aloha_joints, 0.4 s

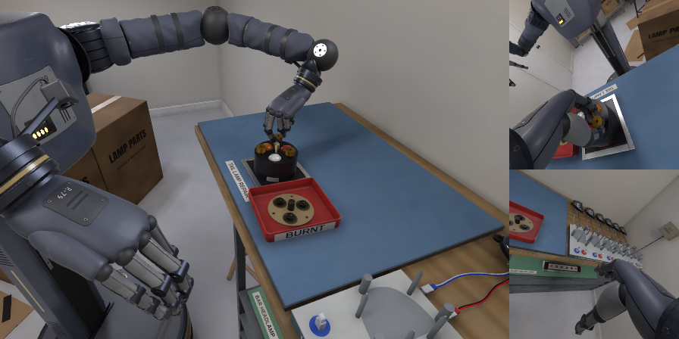R joints 68 69 -44 136 70 -95 58, 431 -262 208, 0 0 -100, 100 0 0, 96, tips 15 -12 123, 21 106 124, 4 106 125, -13 107 122, -28 104 102. L joints 96 40 -105 63 133 -99 -115, 541 261 106, 1 -1 -100, 74 67 0, 16, tips 19 -31 124, 24 -64 125, 6 -61 125, -11 -43 56, -22 -42 50. Torso joints 691. Base. Camera 595 -430 497, -14 79 -59, 98 18 1
[1.684, 0.690, -1.827, 1.104, 2.317, -1.724, -2.012, 0.17, 0.019, -0.031, 0.124, 0.024, -0.064, 0.125, 0.006, -0.061, 0.125, -0.011, -0.043, 0.056, -0.022, -0.042, 0.050, 1.192, 1.212, -0.766, 2.377, 1.224, -1.663, 1.011, 1.00, 0.015, -0.012, 0.123, 0.021, 0.106, 0.124, 0.004, 0.106, 0.125, -0.013, 0.107, 0.122, -0.028, 0.104, 0.102, 0.691, 0.000, 0.000, 0.000]

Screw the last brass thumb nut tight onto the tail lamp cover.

[1.691, 0.602, -1.864, 1.036, 2.265, -1.856, -2.258, 0.02, 0.009, -0.046, 0.118, 0.023, -0.055, 0.122, 0.006, -0.056, 0.122, -0.011, -0.044, 0.055, -0.021, -0.041, 0.051, 1.190, 1.212, -0.767, 2.378, 1.222, -1.661, 1.012, 1.00, 0.015, -0.012, 0.123, 0.021, 0.106, 0.124, 0.004, 0.106, 0.125, -0.013, 0.107, 0.122, -0.028, 0.104, 0.102, 0.692, 0.000, 0.000, 0.000]
